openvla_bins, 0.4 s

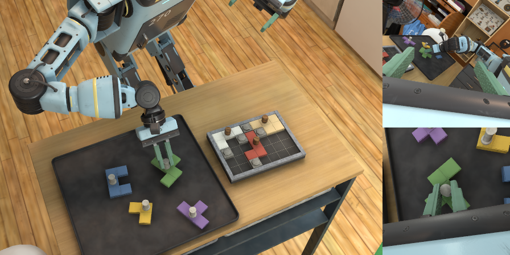R -73 101 1319, 24 92 30, -92 32 -25, 17. L 168 -330 1337, -59 68 -44, -77 -64 4, 110. Base. Camera 1984, 0 -61 -79

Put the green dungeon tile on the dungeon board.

128 111 107 128 128 128 0 128 128 128 128 128 128 255 128 128 128
